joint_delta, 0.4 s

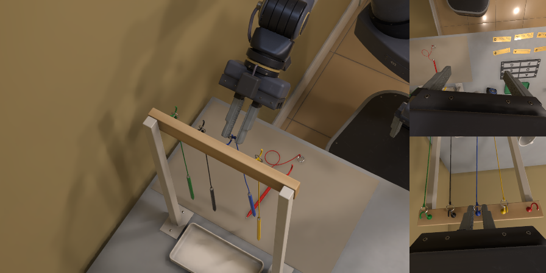R joints -10 51 31 28 -51 61 9, 769 -112 458, 76 13 -64, -17 99 0, 17. L joints -21 28 -3 73 -18 85 21, 504 140 326, 0 0 -100, 0 100 0, 110. Torso joints 578. Camera 1180 263 1422, -33 -37 -87, -66 75 -6

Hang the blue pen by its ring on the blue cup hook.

R504497499514500492506496
